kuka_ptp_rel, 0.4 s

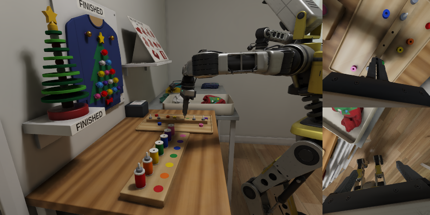R joints 115 48 -87 126 -63 97 -99, 307 -151 245, 0 0 -100, 0 -100 0, 110. L joints 95 72 -103 109 -98 83 -81, 412 367 71, 6 11 -99, 88 -48 0, 5. Torso joints 380. Base. Camera -279 989 356, 80 -54 -27, -58 -82 -5

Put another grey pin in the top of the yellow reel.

L: PTP_REL {A1 4.28, A2 10.25, A3 4.24, A4 2.77, A5 2.48, A6 7.32, A7 -8.37}
L: GRIP(0.0)
